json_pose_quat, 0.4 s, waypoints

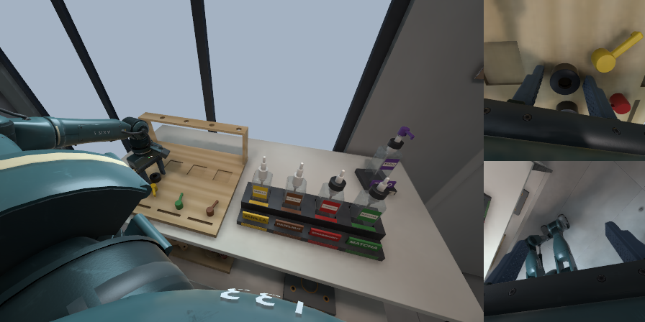R 339 -351 1151, 0 0 -100, -34 -94 0, 110. L 273 624 834, 0 0 -100, -99 -15 0, 56. Base. Head 39 40. Camera 95 54 1337, 59 48 -65, 64 -77 0
{"right": {"position": [0.339, -0.351, 1.151], "rotation": [0.001, 0.985, -0.172, 0.000], "gripper": 0.110}, "left": {"position": [0.273, 0.624, 0.834], "rotation": [0.000, 0.757, -0.654, 0.000], "gripper": 0.056}, "base": [0.000, 0.000, 0.000], "head": [0.688, 0.706]}

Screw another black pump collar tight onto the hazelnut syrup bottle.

{"left": {"rotation": [0.000, 0.759, -0.651, -0.002], "gripper": 0.010}}
